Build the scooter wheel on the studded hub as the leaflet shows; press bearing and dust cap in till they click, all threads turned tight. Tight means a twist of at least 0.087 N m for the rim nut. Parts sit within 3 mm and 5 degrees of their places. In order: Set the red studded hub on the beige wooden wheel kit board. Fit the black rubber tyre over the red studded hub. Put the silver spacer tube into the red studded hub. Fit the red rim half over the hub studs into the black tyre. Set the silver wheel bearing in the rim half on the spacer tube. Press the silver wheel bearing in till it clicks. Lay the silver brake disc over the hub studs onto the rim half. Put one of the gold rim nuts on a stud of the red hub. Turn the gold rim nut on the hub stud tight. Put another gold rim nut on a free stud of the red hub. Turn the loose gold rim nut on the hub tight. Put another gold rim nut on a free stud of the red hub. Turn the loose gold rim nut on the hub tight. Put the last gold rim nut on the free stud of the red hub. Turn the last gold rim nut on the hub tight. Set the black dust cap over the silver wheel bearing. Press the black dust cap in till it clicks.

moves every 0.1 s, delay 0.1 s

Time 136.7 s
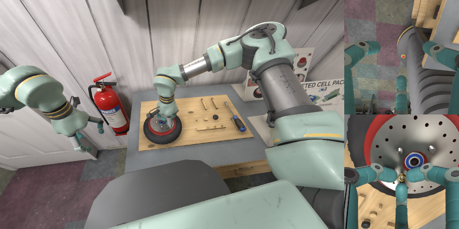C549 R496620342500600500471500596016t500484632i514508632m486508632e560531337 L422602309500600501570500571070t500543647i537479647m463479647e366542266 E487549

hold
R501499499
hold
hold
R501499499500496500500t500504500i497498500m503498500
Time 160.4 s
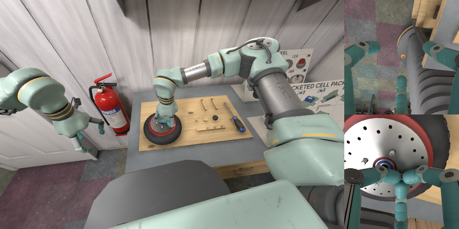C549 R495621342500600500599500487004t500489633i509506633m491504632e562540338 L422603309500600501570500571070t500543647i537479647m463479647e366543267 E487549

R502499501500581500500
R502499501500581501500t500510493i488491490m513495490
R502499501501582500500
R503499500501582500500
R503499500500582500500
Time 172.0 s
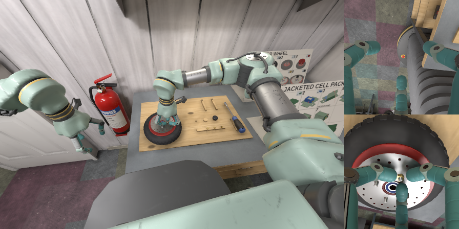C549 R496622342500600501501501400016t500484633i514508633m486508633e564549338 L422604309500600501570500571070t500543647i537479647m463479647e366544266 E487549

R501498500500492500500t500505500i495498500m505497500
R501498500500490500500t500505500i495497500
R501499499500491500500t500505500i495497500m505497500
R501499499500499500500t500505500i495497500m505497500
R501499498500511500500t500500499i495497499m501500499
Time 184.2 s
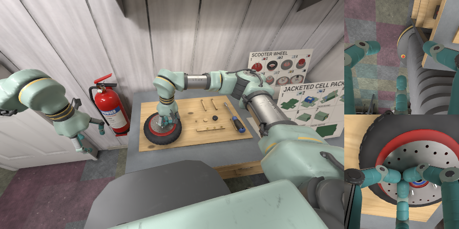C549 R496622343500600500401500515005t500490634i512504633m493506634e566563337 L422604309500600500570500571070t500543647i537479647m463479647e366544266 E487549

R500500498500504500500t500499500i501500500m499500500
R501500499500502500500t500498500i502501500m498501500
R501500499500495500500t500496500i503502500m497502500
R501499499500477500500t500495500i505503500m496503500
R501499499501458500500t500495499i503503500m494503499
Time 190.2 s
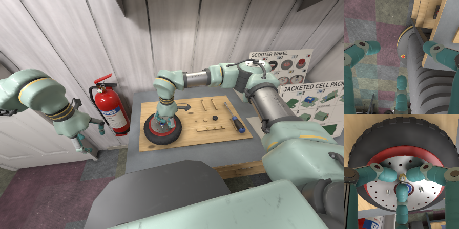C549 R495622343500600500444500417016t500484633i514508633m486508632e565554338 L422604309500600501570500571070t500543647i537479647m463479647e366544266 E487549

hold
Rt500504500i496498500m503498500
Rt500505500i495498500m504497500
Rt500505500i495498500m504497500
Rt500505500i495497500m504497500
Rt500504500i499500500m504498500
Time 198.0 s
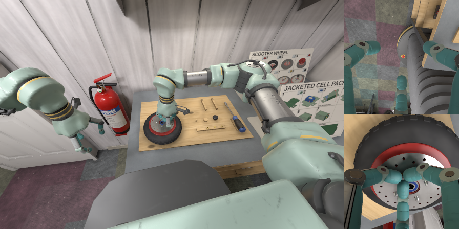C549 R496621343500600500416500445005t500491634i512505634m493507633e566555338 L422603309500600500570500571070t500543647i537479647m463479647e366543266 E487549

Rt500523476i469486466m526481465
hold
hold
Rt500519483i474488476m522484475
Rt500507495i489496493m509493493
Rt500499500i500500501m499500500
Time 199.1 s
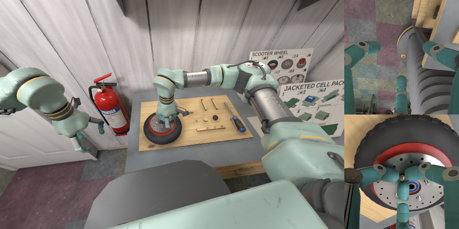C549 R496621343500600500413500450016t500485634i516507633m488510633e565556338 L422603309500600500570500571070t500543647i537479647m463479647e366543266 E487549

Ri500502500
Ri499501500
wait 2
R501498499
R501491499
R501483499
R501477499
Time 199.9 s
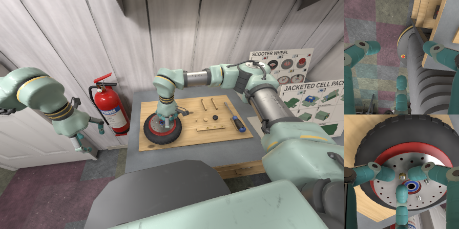C549 R496621343500600500413500450021t500481632i516509633m484510633e565555338 L422603309500600501570500571070t500543647i537479647m463479647e366543266 E487549

R501475499
R501480499
hold
hold
hold
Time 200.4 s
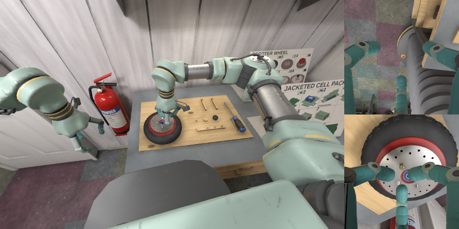C549 R495613343500600500413500450021t500481632i516509633m484510633e566551338 L422603309500600501570500571070t500543647i537479647m463479647e366543266 E487549

hold
hold
R519496499
R534493499500496500500
R536492499500477500500
R526494499500455501500
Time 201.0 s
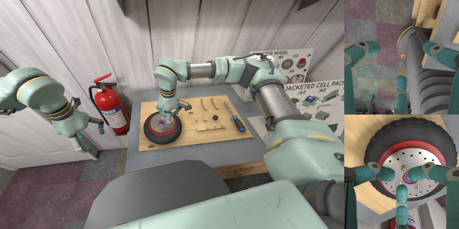C549 R501612343500600500414500449021t500481632i516509633m484510633e573549337 L422603309500600500570500571070t500543647i537479647m463479647e367543266 E487549

R512497498500436500500
R504499499500426500500
R501499499501422500500
R504499499501424500500
R523499498500438500500
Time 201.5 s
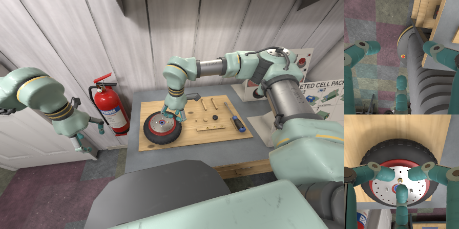C549 R505611343500600500478500402021t500481632i516509633m484510633e575543336 L422603309500600500570500571070t500543647i537479647m463479647e366543266 E487549

R546499499500455500500
R565499499500470500500
R575499499500478500500
R578499498500481500500
R577500498500481500500
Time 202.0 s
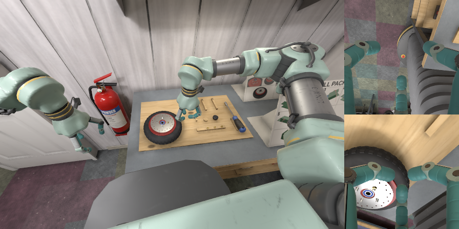C549 R523611343500600500532500405021t500481632i516509633m484510633e594540329 L422603309500600501570500571070t500543647i537479647m463479647e366543266 E487549

R571503498500481500500
R562510498500482500500
R545522499500482500500
R528533499500483500500
R514530499500487500500
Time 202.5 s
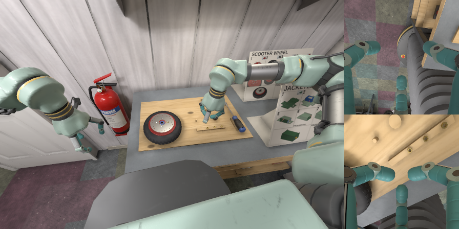C549 R545614343499600500551501414021t500481632i516509633m484510633e610541318 L422603309500600501570500571070t500543647i537479647m463479647e366543266 E487549

hold
hold
hold
hold
R500499498
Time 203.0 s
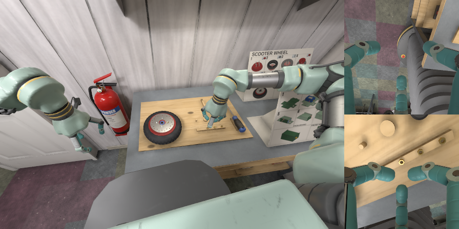C549 R549621343499600500560501420021t500481632i516509633m484510633e612545316 L422603309500600500570500571070t500543647i537479647m463479647e366543266 E487549

hold
hold
R499499499
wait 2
R499510498500499499500
R499520498e494506506
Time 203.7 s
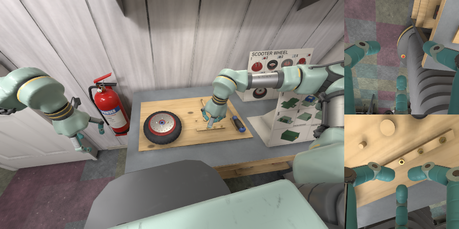C549 R549622343499600500560501420021t500481632i516509633m484510633e612545317 L422603309500600500570500571070t500543647i537479647m463479647e366543266 E487549

R499530498
R500532499
R500528500
R500522499
R500514499
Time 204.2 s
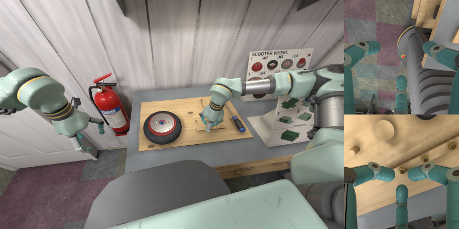C549 R548632343500600500561500421021t500481632i516509633m484510633e610550319 L422603309500600500570500571070t500543647i537479647m463479647e366543266 E487549

hold
hold
hold
hold
hold
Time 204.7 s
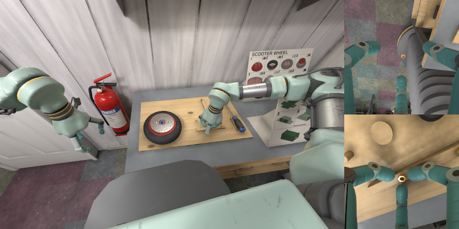C549 R548635343500600500561500421021t500481632i516509633m484510633e610551319 L422603309500600500570500571070t500543647i537479647m463479647e366543266 E487549

Rt500505500i495498499m504497500
hold
Rt500505500i495498500m504497500
Rt500504500i496498500m504497500
Rt500504500i496498500m504498500
Rt500504500i496497500m505498500
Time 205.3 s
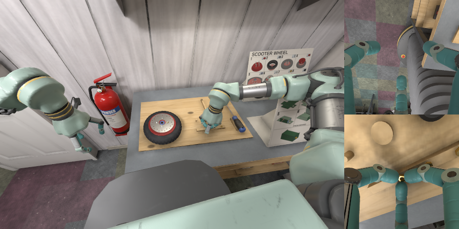C549 R548635343500600500561500421009t500488632i510506633m489506633e610551319 L422603309500600500570500571070t500543647i537479647m463479647e366543266 E487549

Rt500504500i496497500m505498500
Rt500500499i498499498m502499498
Rt500502498i495497496m504497496
Rm504497495
Ri496498497m504498497
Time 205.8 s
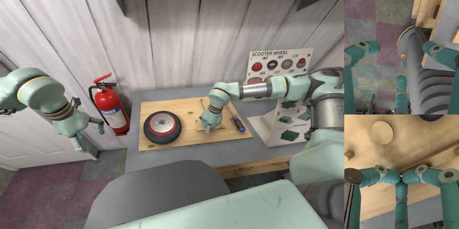C549 R548635343500600500561500421004t500489632i509505632m491505632e610551319 L422603309500600501570500571070t500543647i537479647m463479647e366543266 E487549

hold
hold
Rm503498497
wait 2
R500495499
R500489499
R500477499
R500465499
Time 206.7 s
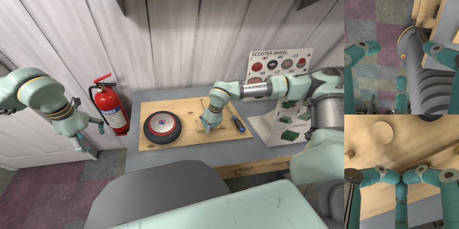C549 R548633343500600500561500421005t500489632i508505632m491505632e610551319 L422603309500600500570500571070t500543647i537479647m463479647e366543266 E487549

R499453499
R497447499
R489449501
R481457502500496500500
R481471502500477499500
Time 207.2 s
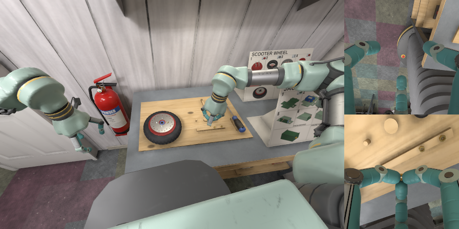C549 R547617343500600500561500421005t500489632i508505632m491505632e611543317 L422603309500600501570500571070t500543647i537479647m463479647e366543266 E487549

R487484501500455499500
R494493500500436500500
R499497499499426500500e493485502
R500498499500422500500
R497498499500424500500t500503498m503498499
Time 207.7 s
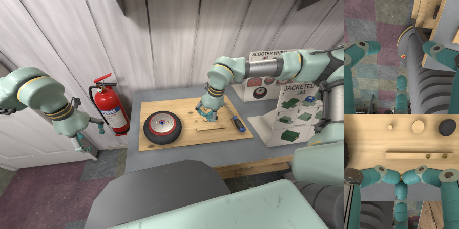C549 R543612343500600500598500482005t500489632i508505632m491505632e607535320 L422603309500600500570500571070t500543647i537479647m463479647e366543266 E487549

R479498503500437500500
R459498506500453500500
R441499508500467500500
R431499507500474500500
R427499504500477500500
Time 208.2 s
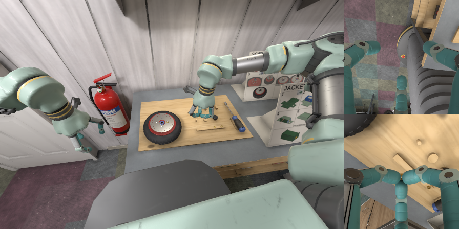C549 R531612346501600500591499541004t500489632i508505632m491505633e598532325 L422602309500600500570500571070t500543647i537479647m463479647e366543266 E487549

R426499500500478501500
R427499496500479501500
R428499493500479501500
R429499490500479500500
R430500489500479500500
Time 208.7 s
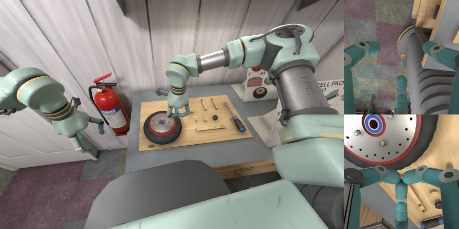C549 R504612346500600500576500565004t500489632i508505632m491505633e573532335 L422603309500600500570500571070t500543647i537479647m463479647e366543266 E487549

R436505488500479500500
R446510489500479501500
R464510492500484501500
R481506495
hold
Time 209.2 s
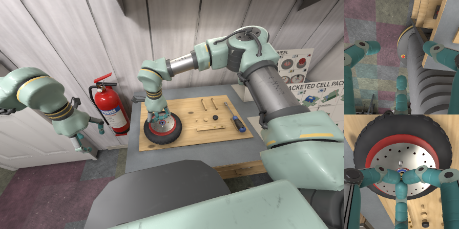C549 R483614342501600500557500582004t500489632i508505632m491505633e551533337 L422603309500600501570500571070t500543647i537479647m463479647e367543266 E487549

hold
R500499499
hold
hold
R501502499i497497497m503497497
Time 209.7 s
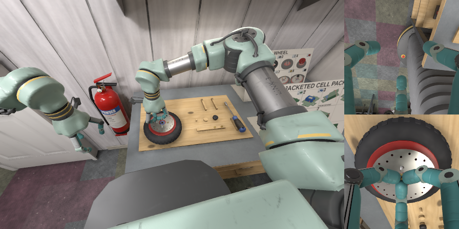C549 R482615342500600500555500584004t500489632i508505632m491505633e549534337 L422603309500600501570500571070t500543647i537479647m463479647e366543266 E487549

R502506500
R503511500
R503513500
R502513499
R501511499
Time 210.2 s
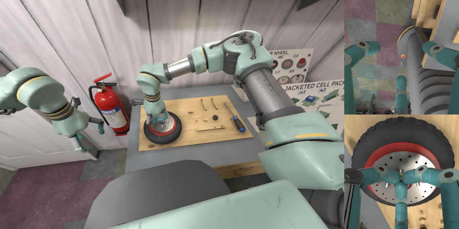C549 R482618342500600500555500584004t500489632i508505632m491505633e549537338 L422603309500600500570500571070t500543647i537479647m463479647e366543266 E487549

R501507499
hold
hold
R501501499500508500500t500503497i496497497m504497497
R501501499500518500500t500504497i495496496m506496496
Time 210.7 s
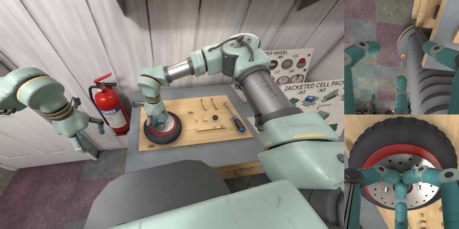C549 R482620342500600500555500584005t500489632i508505632m491505632e548538338 L422603309500600501570500571070t500543647i537479647m463479647e366543266 E487549

R501501499500536500500t500505497
R501501499500552500500
R501501499500564500500
R501501499500571500500
R501501499500574500500
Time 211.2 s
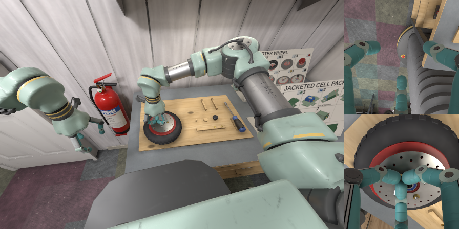C549 R482620342500600500590500545005t500489632i509505632m491505632e549539338 L422603309500600501570500571070t500543647i537479647m463479647e366543266 E487549

R501501499500575500500
R501501499501575500500
R501501499501575500500
R501501500501575500500
R501501500500575500500
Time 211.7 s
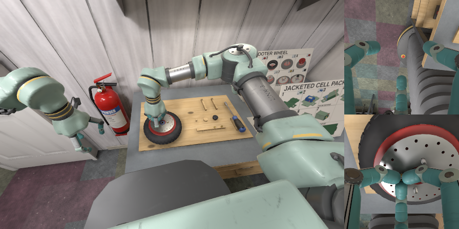C549 R482620342500600500583500445005t500489632i509505632m491505632e550545339 L422603309500600501570500571070t500543647i537479647m463479647e366543266 E487549

R501501500500575500500
R501501500500575500500
R501501500500575500500
R501501500500575500500
R501501500500575500500
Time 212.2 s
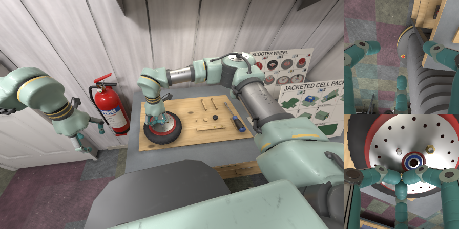C549 R482620342500600500513500401005t500489632i509505632m491505632e551549339 L422603309500600501570500571070t500543647i537479647m463479647e366543267 E487549

R501501500500575500500
R501501500500575500500
R501501500500575500500
R501501500500576500500
R501500500500572500500
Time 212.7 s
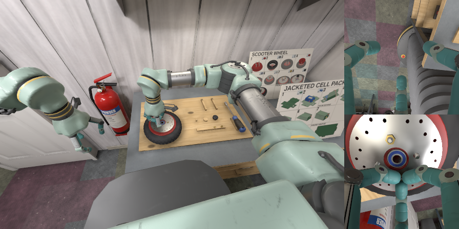C549 R482620342500600500427500432004t500489632i509505632m491505632e552556339 L422603309500600501570500571070t500543647i537479647m463479647e366543267 E487549

R501500500500554500500
R501501500500533500500
hold
hold
hold
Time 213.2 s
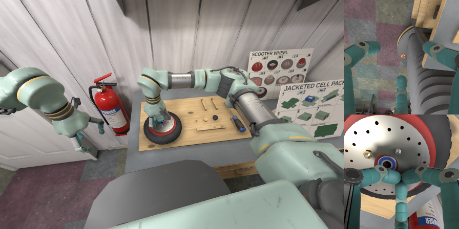C549 R482620342500600500402500482004t500489632i509505632m491505632e552561339 L422603309500600501570500571070t500543647i537479647m463479647e366543266 E487549

hold
R501500500500506500500t500504497i495497497m504497497
R502500500500510500500t500501499i498499499m501499499
R502500500500505500500t500499500i501500500m499500500
R502499500501494500500t500498500i502501500m498501500
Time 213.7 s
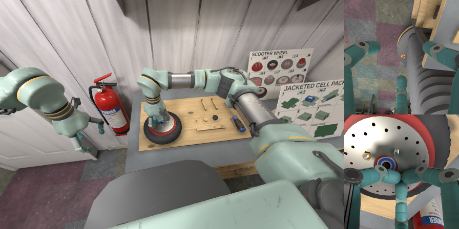C549 R482620342500600500401500488005t500489632i509505632m491505632e552561339 L422603309500600501570500571070t500543647i537479647m463479647e366543266 E487549

R502499500501471500500t500496500i503502500m497502500
R501499499500449500500i503502500m496502500
R501498499500432500500
R501498499500423500500i502501500m498502500
R501498499500420500500t500499501i502501501m499501501
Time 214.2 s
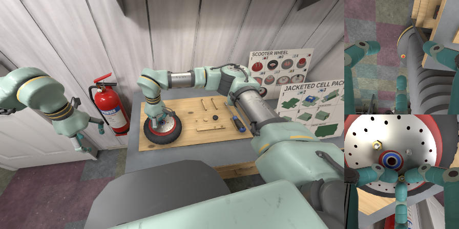C549 R482621342500600500418500443013t500485632i512507632m487507632e552558339 L422603309500600500570500571070t500543647i537479647m463479647e366543266 E487549

R501499499500419500500i501501501
R501499499500419500500
R502499499500419500500
R501498499500419500500
R501498499500419500500
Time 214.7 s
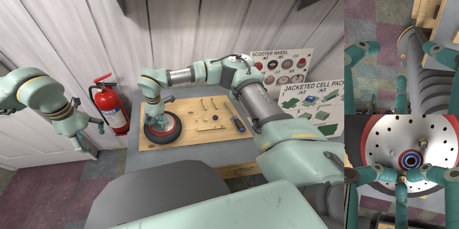C549 R482621342500600500507500400015t500484633i513508633m486508633e552551339 L422603309500600501570500571070t500543647i537479647m463479647e366543266 E487549

R501498499500418500500
R502499499500418500500
R502499499500418500500
R502499499500419500500
R501499499500419500500
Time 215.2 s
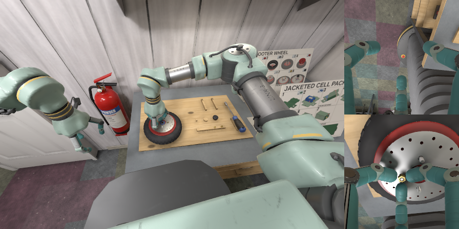C549 R482620342500600500590500457015t500484633i513508633m486508633e550544339 L422603309500600501570500571070t500543647i537479647m463479647e366543266 E487549

R501498499500419500500
R501498499500419500500
R501498499500419500500
R501499499500418500500
R501499499500418500500
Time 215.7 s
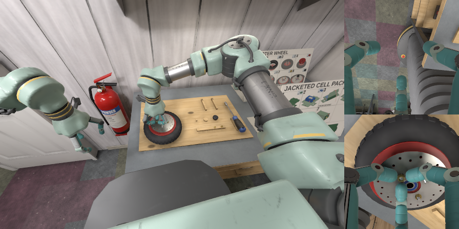C549 R482620342500600500577500564015t500484633i513508633m486508633e548538338 L422603309500600501570500571070t500543647i537479647m463479647e366543266 E487549

R502499499500418500500
R502499499500419500500
R502499499500419500500
R501499499500422500500
R501499499500442500500
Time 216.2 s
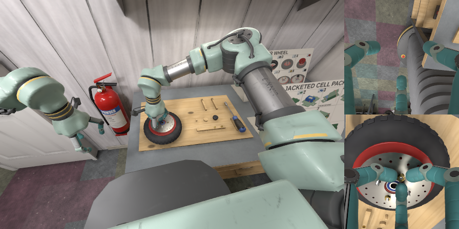C549 R482620342500600500493500600015t500484633i513508633m486508633e547534337 L422603309500600501570500571070t500543647i537479647m463479647e366543266 E487549

R501499499500464500500
hold
hold
hold
hold
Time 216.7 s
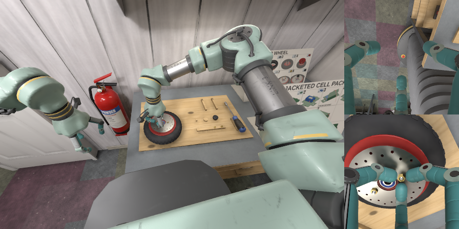C549 R482621342500600500453500588015t500484633i513508633m486508633e547533337 L422603309500600501570500571070t500543647i537479647m463479647e366543266 E487549

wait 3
R502498499
hold
hold
R502499499500496500500t500505500i496498500m505498500
R502499499500493500500
R502499499500490500500t500505500i496498500m505497500
R501499499500491500500t500505500i496497500m505497500
R501499499500499500500t500500499i500500499m505497500
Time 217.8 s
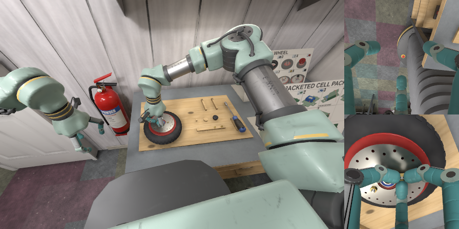C549 R482620342500600500448500585006t500489633i510506633m491505633e547533337 L422603309500600501570500571070t500543647i537479647m463479647e366543266 E487549

R501499499500512500500t500502499i497498498m503498498
R501500499500534500500t500503497i495497496m505497495
R501500499500554500500
R501500499500569500500
R501499499500577500500t500504497i495496496
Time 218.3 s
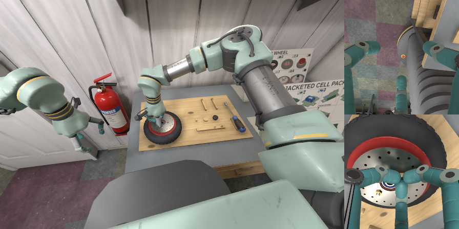C549 R482620342500600500476500597004t500490632i510506632m492504633e547533337 L422603309500600501570500571070t500543647i537479647m463479647e366543266 E487549

R501499499500580500500t500505497i494496496m506497495e505515503
R501499500500581500500m507497495
R501499500500581501500t500506496i493495495m508496494
R501499500501582500500i492495494m509496493
R501499500501582500500
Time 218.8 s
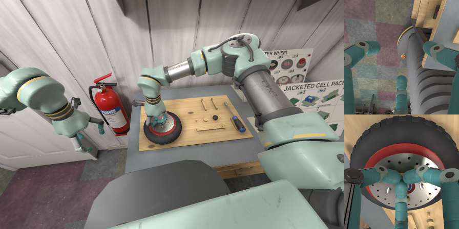C549 R482620342500600500570500571004t500490632i509506632m492504633e549538338 L422603309500600501570500571070t500543647i537479647m463479647e366543266 E487549

R501499500500582500500t500508495i491494493m510495492
R502499500500581500500
R502499501500581500500i490493492m511494491
R502499501501582500500t500509494i489492491m512494490
R502499501501582500500
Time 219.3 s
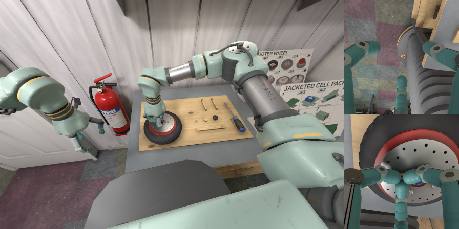C549 R482620342500600500597500475004t500490632i509506632m492504633e550542339 L422603309500600501570500571070t500543647i537479647m463479647e366543266 E487549

R502499501501582500500t500510493i488491490m514493489
R503499501500582500500
R503499501500582500500
R503499500500582500500
R503499500500582500500
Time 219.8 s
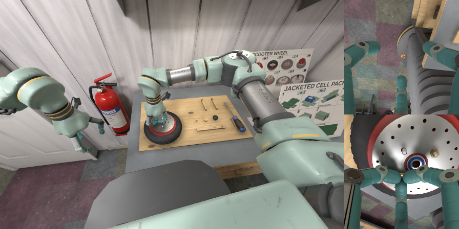C549 R482620342500600500516500401004t500490633i509506633m492505633e552549339 L422603309500600501570500571070t500543647i537479647m463479647e367543267 E487549

R503499500500582500500
R503499500500581500500
R503499500500581500500
R503499499500581500500
R503499499500578500500
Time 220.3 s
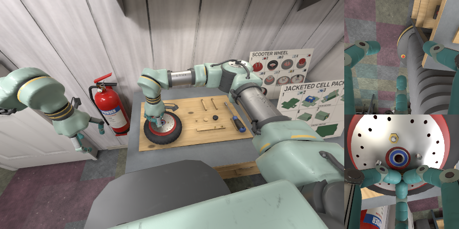C549 R482620342500600500430500429004t500490633i509506633m492505633e553555339 L422603309500600501570500571070t500543647i537479647m463479647e367543266 E487549

R503499499500559500500
R503499499500536500500
hold
R502499499
hold
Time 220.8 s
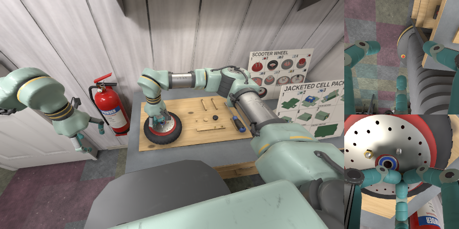C549 R482620342500600500401500483004t500490633i509506633m492505633e553560339 L422603309500600501570500571070t500543647i537479647m463479647e367543266 E487549

hold
R502499499500505500500t500507495i491492492m511494491
R502499499500509500500t500502498i497497497m504498497
R502500499500505500500t500499500i501500500m499500500
R502500499500493500500t500498500i502501500m498501500
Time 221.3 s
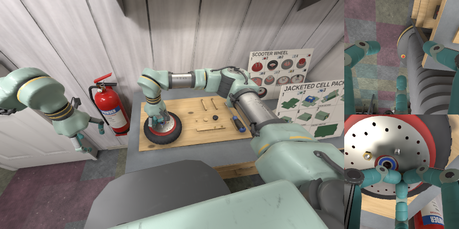C549 R482620342500600500401500489004t500490633i509506633m492505633e553561339 L422603309500600501570500571070t500543647i537479647m463479647e367543266 E487549

R502500499500470500500t500496500i503502500m497502500
R502499499500448500500t500495500i504503500m496503500
R501499499500431500500t500496500i503502500m495503500
R501498499500423500500i502500500
R501498499500420500500m498501500
